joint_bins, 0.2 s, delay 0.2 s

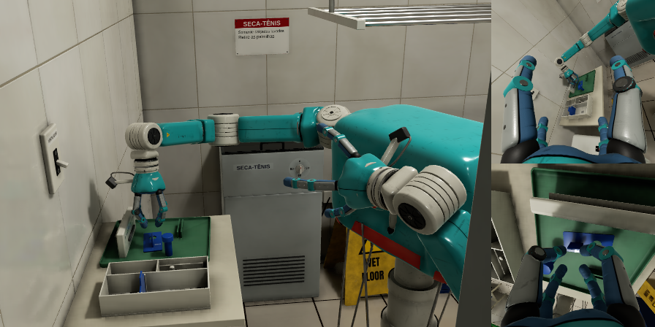R joints 68 60 -48 74 -89 92 1, 565 -348 70, 8 21 -97, -90 -41 -16, 32, tips 0 -23 123, 23 0 123, 0 22 123, -23 0 123. L joints 51 42 3 107 -62 77 -113, 421 156 333, -1 -99 -14, -100 0 3, 126, tips 0 73 123, 73 0 123, 0 -73 123, -73 0 123. Torso joints 399. Base. Camera 922 776 638, -46 -82 -34, -87 50 -2

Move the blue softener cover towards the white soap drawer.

126 126 127 127 126 124 128 37 128 130 127 126 128 127 128 126 127 130 128 127 128 128 128 128 128 128 128 255 128 128 128 128 128 128 128 128 128 128 128 128 128 128 128 128
